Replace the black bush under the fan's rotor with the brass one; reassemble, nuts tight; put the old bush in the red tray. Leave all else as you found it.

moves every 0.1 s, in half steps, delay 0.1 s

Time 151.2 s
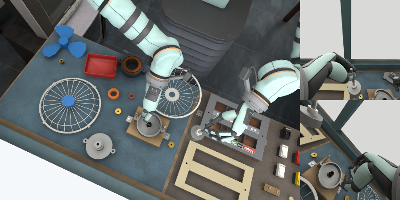C568 R518658299497600494462493408012t514522590i515556591m505537562e473578360 L554630283430572501502501600000t513467604i520456605m506453605e643635338

R500582497497500500500e526564499
R498566504e518552502
R498546504
R500532503
R500516503
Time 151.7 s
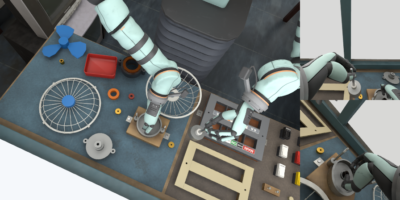C568 R519677296497600493461492408011t514523591i515556592m505537562e481592358 L554630283430572501502501600000t513467604i520456605m506453605e643635338

hold
Rt500499500
Rt500502500i500497500
Rt500504500i500495500
hold
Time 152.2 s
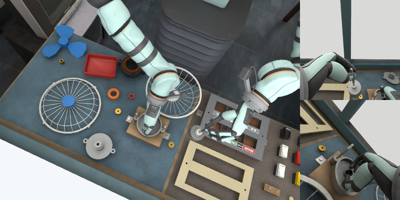C568 R519679296497600493461492408010t514524590i515556592m505537562e481594359 L554630283430572501502501600000t513467604i520456605m506453605e643635338

R500496503i501495500
Rt500497500i500495500
Rt500497500i500499500
Rt500500499i500498499m500500499
Rt501504498i501496497m500500497
